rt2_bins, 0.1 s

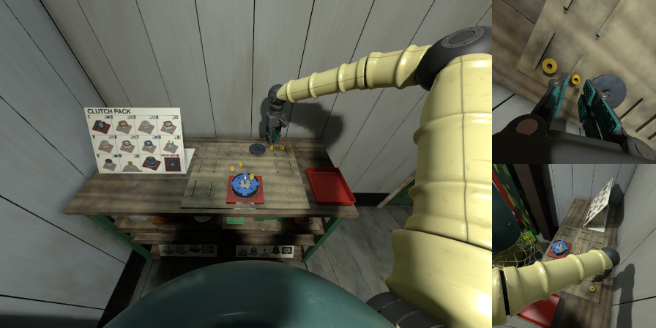R 824 -213 876, -1 0 -100, -21 98 0, 28. Base. Head -5 45. Camera 131 -8 1395, 71 -7 -71, -9 -100 0

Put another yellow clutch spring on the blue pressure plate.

0 128 128 127 128 127 127 192 128 128 128 128 128
